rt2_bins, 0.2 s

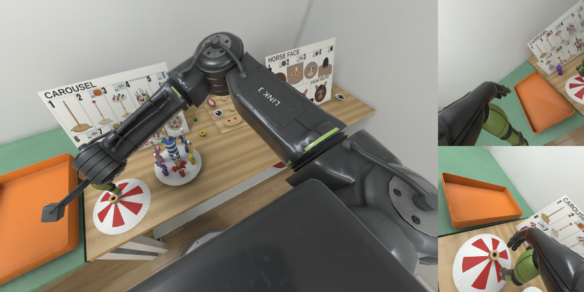R 394 168 124, -2 2 -100, 82 58 0, 45, tips 15 17 125, 24 77 126, 7 77 126, -10 40 66, -22 39 59. L 330 484 396, -1 0 -100, -100 0 1, 96, tips 15 12 123, 21 -106 124, 4 -106 125, -13 -107 122, -28 -104 102. Base. Head -29 54. Camera 86 -30 582, 51 -28 -81, -48 -88 0

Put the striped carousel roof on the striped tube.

0 124 140 111 124 126 128 134 128 128 128 128 128 128 128 128 128 128 128 128 128 128 128 128 128 128 128 128 128 0 128 128 128 128 128 128 128 128 128 128 128 128 128 128 128 128 128 128 128 128
